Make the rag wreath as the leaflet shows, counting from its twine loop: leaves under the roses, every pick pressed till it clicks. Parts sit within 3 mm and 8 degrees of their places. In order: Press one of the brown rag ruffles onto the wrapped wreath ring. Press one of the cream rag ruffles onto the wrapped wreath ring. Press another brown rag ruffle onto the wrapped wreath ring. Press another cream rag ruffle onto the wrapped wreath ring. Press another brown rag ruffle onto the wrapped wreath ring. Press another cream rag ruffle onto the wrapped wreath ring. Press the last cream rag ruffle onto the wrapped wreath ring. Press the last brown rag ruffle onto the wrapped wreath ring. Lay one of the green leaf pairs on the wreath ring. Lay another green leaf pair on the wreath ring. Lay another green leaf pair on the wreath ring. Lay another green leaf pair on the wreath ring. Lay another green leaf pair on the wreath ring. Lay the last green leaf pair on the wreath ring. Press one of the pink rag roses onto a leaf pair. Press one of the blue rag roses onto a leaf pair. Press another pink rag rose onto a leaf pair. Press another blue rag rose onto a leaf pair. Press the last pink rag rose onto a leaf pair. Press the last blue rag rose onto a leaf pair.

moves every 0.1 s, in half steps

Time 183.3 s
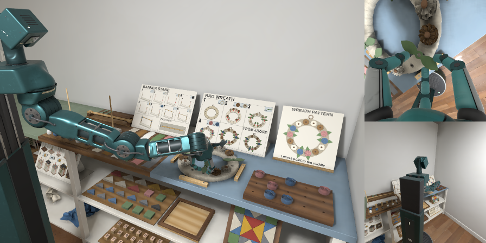C522 R522648483509594533476534409044t500453653i525515657m488507652e448608457

R491512502496498501500
R485524504491496502500
R487528503494496502500
R494526502
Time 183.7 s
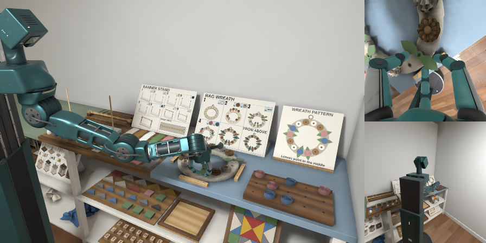C522 R520653483507595530477530407044t500453653i525515657m488507652e447611458

R497526500
R499524498
R500514500
hold
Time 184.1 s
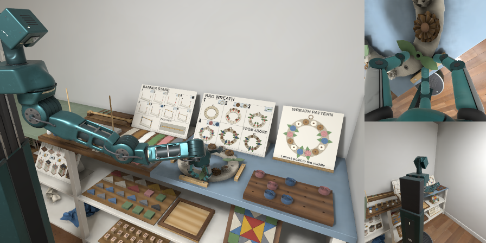C522 R519657483507595530477531408044t500453653i525515657m488507652e446612458

hold
R500500500
Ri503502499m497502499
hold
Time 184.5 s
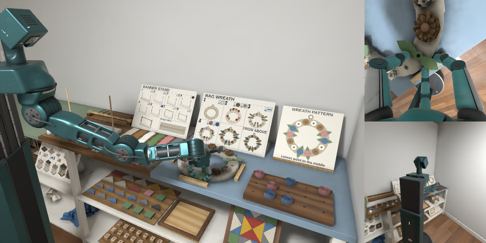C522 R519657483507595530477531408046t500453653i527516656m487508652e446612458

Ri503502499
Ri503502499m496502500
Ri503502499m495503501
Ri501501499m495503501
